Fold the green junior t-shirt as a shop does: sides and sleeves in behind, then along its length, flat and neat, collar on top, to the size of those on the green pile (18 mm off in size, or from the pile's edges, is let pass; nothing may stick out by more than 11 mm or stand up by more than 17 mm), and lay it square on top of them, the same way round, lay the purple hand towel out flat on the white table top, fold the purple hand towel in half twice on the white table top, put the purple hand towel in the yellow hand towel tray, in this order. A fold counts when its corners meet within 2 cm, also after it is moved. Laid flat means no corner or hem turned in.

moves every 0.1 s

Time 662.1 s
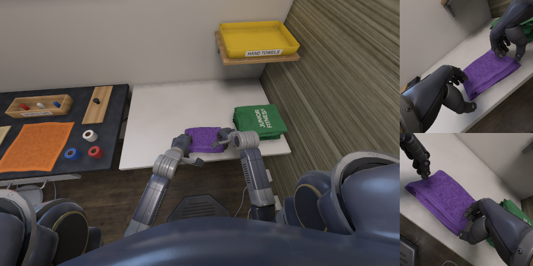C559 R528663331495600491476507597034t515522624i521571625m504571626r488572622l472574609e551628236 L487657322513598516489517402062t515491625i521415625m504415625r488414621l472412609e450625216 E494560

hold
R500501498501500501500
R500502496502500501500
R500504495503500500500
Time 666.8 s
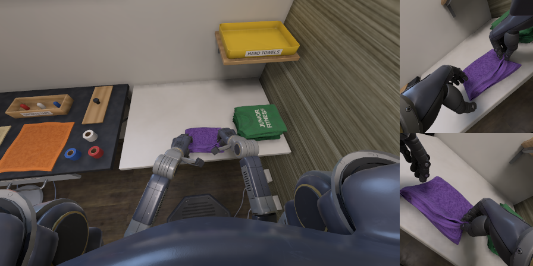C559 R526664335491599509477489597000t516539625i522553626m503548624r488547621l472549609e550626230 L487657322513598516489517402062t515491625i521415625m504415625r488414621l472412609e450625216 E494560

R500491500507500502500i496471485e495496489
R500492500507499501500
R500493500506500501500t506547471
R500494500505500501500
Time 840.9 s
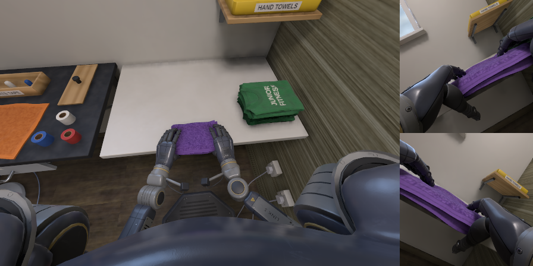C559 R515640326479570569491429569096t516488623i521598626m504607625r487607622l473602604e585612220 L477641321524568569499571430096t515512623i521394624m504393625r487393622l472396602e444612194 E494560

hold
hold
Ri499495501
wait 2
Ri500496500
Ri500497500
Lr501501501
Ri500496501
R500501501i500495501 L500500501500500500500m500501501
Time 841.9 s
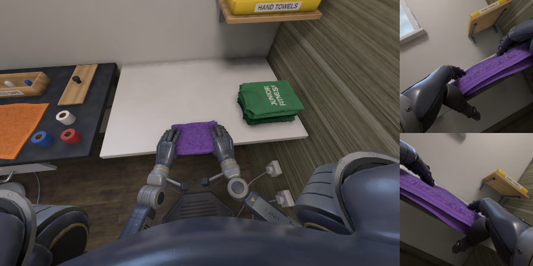C559 R515641326479570569491429570096t516488623i521599626m504606625r487607622l473602603e585612220 L477641321524568569499571430096t515512623i521394624m504393625r488393622l472396602e444612194 E494560

R500499501502500500500m501500500 L500498502503500500500
R500498502505500500500i500494501 L500496502506500499500r500501500
R500497502507501500500 L500495502507500499500m500501500
R500495501508501501500i499495501 L500495502507499500500r500500499
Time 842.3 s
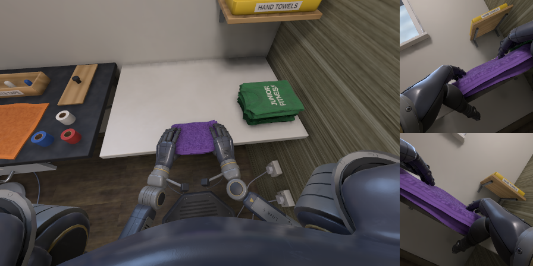C559 R515639326480565573491424565096t516488623i521595626m505606625r487607622l473602603e586612221 L477639322524563574500576435096t515512623i521394624m504394626r488394622l472396602e442612195 E494560

R499495499507500501500m499500500 L501494500507499500500m500499500
R500495498506500501500 L501495497507499499500
R500497497506500501500i501509499 L501498496506500499500
R500499495506500501500i501512498e502499502 L501499495506500500500
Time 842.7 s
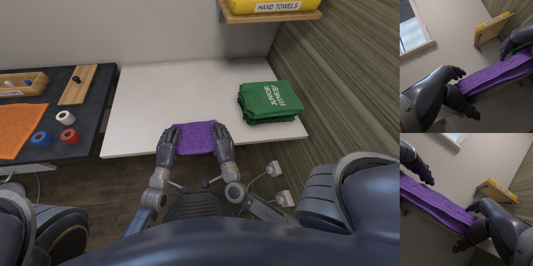C559 R515637326479557580493418557096t515488623i520595627m504606625r487607622l473602603e588612224 L477637321524555580501582443096t515512623i521394624m504394626r488394621l472396602e441612195 E494560

R501501493507501501500i501511497 L500500493507499500500m500500499
R502501492507501501500 L500500491507499500500
R501501492507500501500 L500501491507500500500
R501500492507500501500 L500501492507500500500
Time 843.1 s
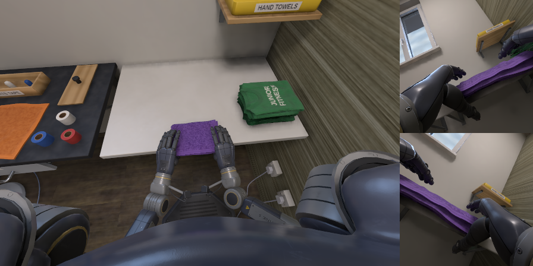C559 R515637323478548585494412547096t515488623i521605624m504606625r487607622l472603603e590612226 L477637318523546586501588452096t515512623i521394624m504394625r488394621l472396602e440612194 E494560

R501500492507500501500 L500500492508499500500
R501500492508500501500 L501500492508499500500
R501500492509501501500 L501500492509500500500
R501500492509501501500 L501500492509500500500
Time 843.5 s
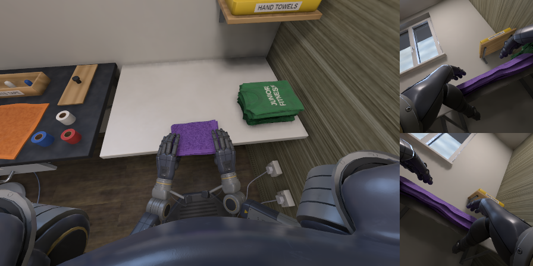C559 R516637319478536591496407536096t515488623i521606624m504606625r487607622l472603603e590613228 L477637315522535591502593464096t515512623i521394624m504394625r488394621l472396602e440612195 E494560

R501500492509500501500 L500500492509499500500
R501501493509500501500 L500500493509499500500
R501501494508501501500 L500501494508500500500
R500500494508501501500 L500501494508500501500
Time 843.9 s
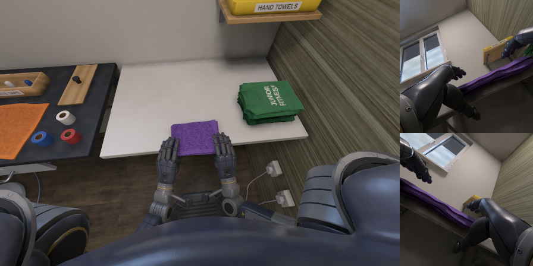C559 R516637316478523595498403523096t515488623i521606624m504606625r487607622l472603603e589615230 L477636312521522595502597477096t515512623i521394624m504394625r488394621l472396602e440614197 E494560

R500500495508500501500 L500501495508499501500
R501501495507500501500 L500501496507499500500
R501501496507500501500 L500500496507500500500
R500500496507500500500 L500500496507500501500
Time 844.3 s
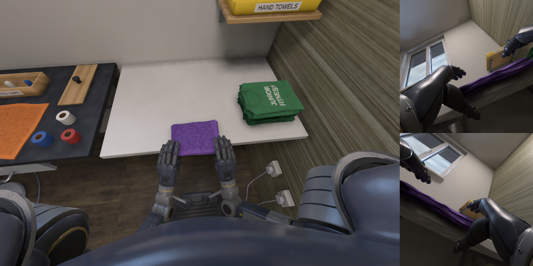C559 R517636314478512597499401512096t515488623i521606624m504606625r487607622l472603603e587617232 L477636310520511597501599488096t515512623i521394624m504394625r488394621l472396602e440616200 E494560

R501500497506501500500 L500500497506500501500
R501501497506501501500 L499500498506500500500
R500501497506500501500 L499501498506499500500
R500500498505500500500 L500501498505499501500
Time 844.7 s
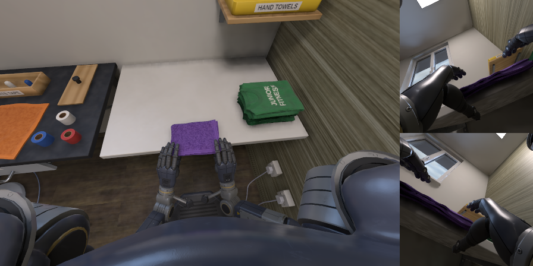C559 R517636313479502598500400502096t515488623i521606624m504606625r487607622l472603603e585619234 L477636309519502598500600498096t515512623i521394624m504394625r488394621l472396602e441618203 E494560

hold
R500500499 L500500500501500500500
hold
hold
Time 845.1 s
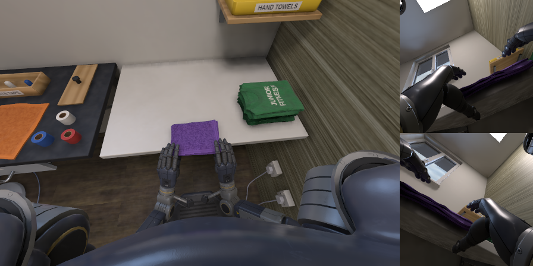C559 R517636313479500598500400500096t515488623i521606624m504606625r487607622l472603603e584619234 L477636309519500598500600500096t515512623i521394624m504394625r488394621l472396602e441619204 E494560

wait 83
Rt500510501i500490501m500494500r501495500l500496502 Lt500496501i500510501m500506500r500506500l500503502
hold
Ri500492501m500494500r500495500l500495502 Lt500495501i500509501m500506500r500505500
Rt499506500i500494500m500494500r500495500l500495502 Lt500493500i500507500m500506500r499505500l500503502
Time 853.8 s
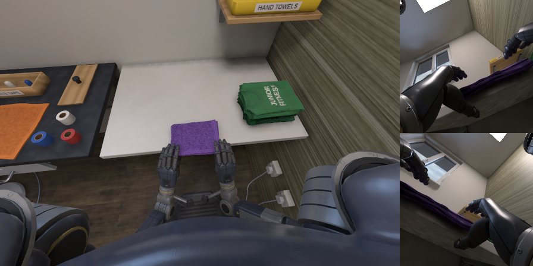C559 R517636313479500598500400500085t515498624i521595625m504600625r488602622l473595607e584619234 L477636309519500598500600500089t515507624i521405625m504400625r488400621l472399604e441619204 E494560

Rt500507500i500494500m500494500r500495500l499495502 Li500507500m500506500r499506500l500504502
Rt500507500i500495500m500495500r500495500l499494502 Lt500495500i500506500m500506500r500506500
Rt500507500i500494500m500495500r500495500l499495501 Lt500494500i500507500m500506500r500506500l500502501
Rt500506500i500494500m500495500r500495500l500498500 Lt500494500i500507500m500506500r500506500l500502501
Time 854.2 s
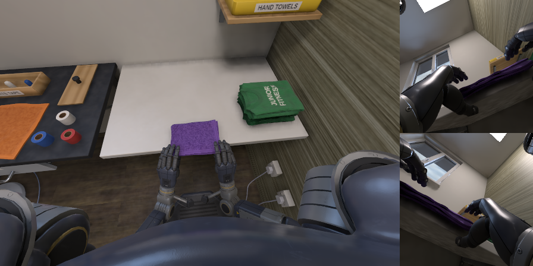C559 R517636313479500598500400500069t515506624i521588625m504593625r488595622l473584611e584619234 L477636309519500598500600500073t515499624i521414625m504408625r487408621l472402606e441619204 E494560

Rt500506500i500494500m500495500r500495500l499501499 Lt500494500i500506500m500505500r500506500
Rt500505500i500494500m500495500r500495500l499503498 Lt500494500i500506500m500505500r500506500l500503501
Rt500505500i500494500m500495500r500495500l499503498 Lt500494500i500506500m500505500r500506500l500504502
Rt500504500i500495500m500495500r500495500l499503498 Lt500495500m500505500r500505500l500502501
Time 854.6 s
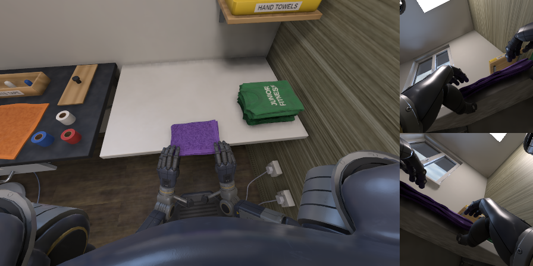C559 R517636313479500598500400500056t515512624i521580625m504586625r488589622l473582611e584619234 L477636309519500598500600500059t515492624i521422625m504414625r487415621l472406607e441619204 E494560

Rt500504500i500495500m500495500r500495500l499508498 Lt500495500i500505500m500505500r500505500l500507502
Rt500504500i500495500m500495500r500495500 Lt500495500i500505500m500505500r500505500l501508502
Rt500504500i500495500m500495500r500495500 Lm500505500r500505500l500505501
Rt500503500i500495500m500495500r500495500 Lt500496500i500504500m500505500r500505500l500505500
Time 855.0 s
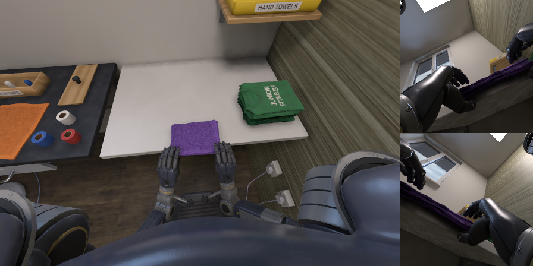C559 R517636313479500598500400500045t515517624i521574625m504580625r488583622l472590609e584619234 L477636309519500598500600500048t515487624i521427625m504420625r487421621l472414609e441619204 E494560

Rt500503500i500496500m500495500r500495500 Lt500496500i500504500m500505500r500505500l500504500
Rt500503500i500496500m500495500r500495500 Lt500496500m500504500r500505500l500504500
Rt500503500i500496500m500495500r500495500 Lt500496500i500504500m500504500r500505500l500504500
Rt500503500i500496500m500495500r500495500 Lt500496500i500504500m500504500r500505500l500504500
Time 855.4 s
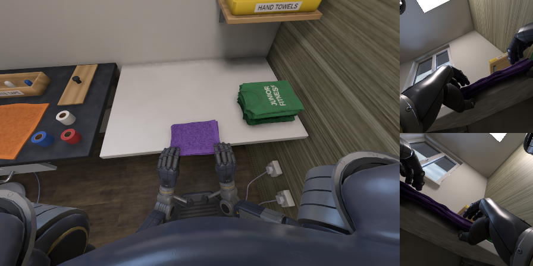C559 R517636313479500598500400500036t515520624i521569625m504574625r488576622l472590609e584619234 L477636309519500598500600500038t515482624i521432625m504426625r488427621l472419609e441619204 E494560

Rt500503500i500496500m500495500r500495500 Lt500496500m500504500r500505500l500504500
Rt500503500i500496500m500495500r500495500 Lt500496500i500504500m500504500r500505500l500504500
Rt500503500i500496500m500495500r500495500 Lt500496500i500504500m500504500r500505500l500504500
Rt500503500i500495500m500495500r500495500 Lt500496500i500504500m500504500r500505500l500504500
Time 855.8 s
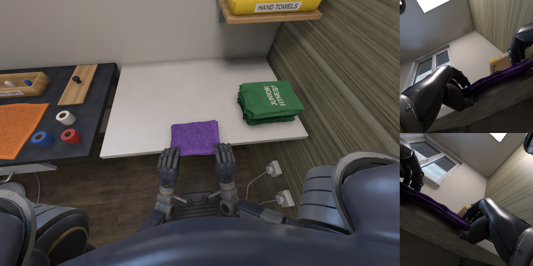C559 R517636313479500598500400500028t515523624i521565625m504568625r488570622l472590609e584619234 L477636309519500598500600500029t516478624i521436625m504431625r488434621l472424609e441619204 E494560

Rt500503500i500495500m500495500r500495500 Lt499496500i500504500m500504500r500505500l500505500
Rt500503500i500495500m500495500r500495500 Lt499496500i500504500m500504500r500505500l500505500
Rt500503500i500495500m500495500r500495500 Lt500496500i500504500m500504500r500505500l500505500
R500500500t500503500i500494500m500495500r500495500 Lt500495500i500505500m500504500r500505500l500505500
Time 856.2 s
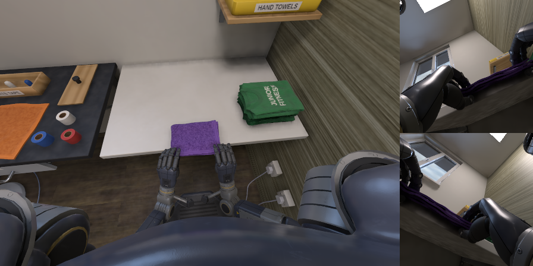C559 R517636313479500598500400500020t515526624i521560626m504562625r488564622l472590609e584619234 L477636309519500598500600500021t515473624i521439626m504435625r487440622l472431609e441619204 E494560

Rt500503500i500494500m500495500r500495500 Lt500495500i500505500m500504500r500505500l500505500
Rt500504500i500493499m500495500r500495500 Lt500495500i500506500m500505500r500505500l500506500
Ri500492499m500494500r500495500 Lt500495500i500507499m500505500r500505500l500506500
Rt499504500i500491499m500494499r500495500 Lt500495500i500508499m500505500r500505500l500506500
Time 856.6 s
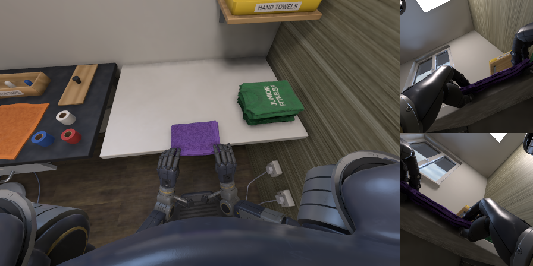C559 R517636313479500598500400500014t516528625i521556627m504558626r488558622l472590609e584619235 L477636309519499598500600501013t515469625i521442627m504440626r487445622l472438609e441619204 E494560

Rt499505500i500496499m500493499r500495500 Lt500494500i500509499m500506500r500506500l501506500
Rm500492499r500495500 Lt500493499i500504498m500506499r500506499l501506500
Rt500507500r500495500 Lt500497499m500507499r500507499l500506500
Rt500508499m500497498r500495500 Li499503498m500508499l500506500
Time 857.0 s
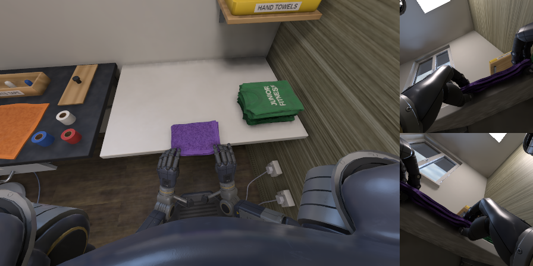C559 R517636313479500598500400500011t515530626i522557627m503555628r488552622l472590609e584619235 L477636309519499598500600501011t516468625i522442626m504443627r486449623l472445610e441619204 E494560

Rt500508498i499492498m501494497r500494500 Ll500506500
Rt501514495i499487496m501491496 Lt500494499m500503498r501502499l500503500
Rt501520493i498484495m501489496 Lt500487497i500508498m500505497
Lt501480494i499511496m501506496r501503498
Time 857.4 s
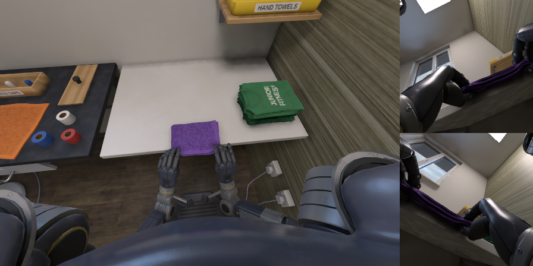C559 R517636313479500598500400500008t515532625i521555627m504555627r488547622l472590609e584619235 L477636309519499598500600501009t515467625i521442627m504443627r487449623l472449610e441619204 E494560

Lt502479493i499513495m501508496r501505498l500501500
Rm501490495 Li499513495m501509496
L499501501
R500501502t502520493
hold
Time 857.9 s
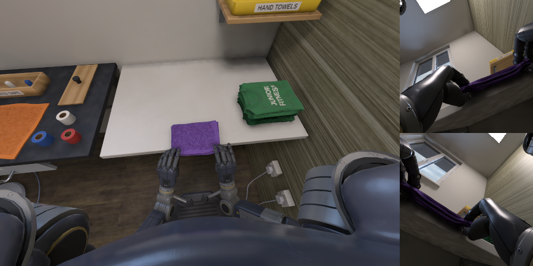C559 R517636313479500598500400500007t515532625i520554627m504555627r488547622l472590609e584619235 L477636309519499598500600501007t515465624i521443626m504444627r487450623l472450610e441618204 E494560

Ri500486495
hold
hold
L500501501
R500501501
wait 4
R500501501
L500501500
hold
hold
hold
R500501501 L500500501
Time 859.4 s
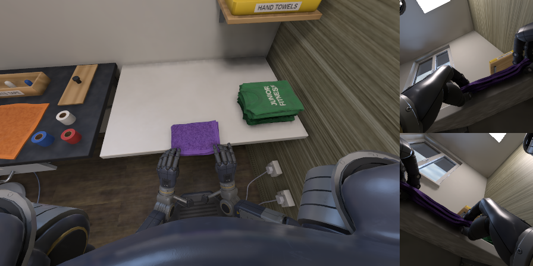C559 R517635313479500598500400500007t516532625i523554627m504555627r488547622l472590609e585619235 L477635309519499598500600501007t515465624i521443626m504444627r487450623l472450610e441618204 E494560

hold
hold
hold
R500500501
hold
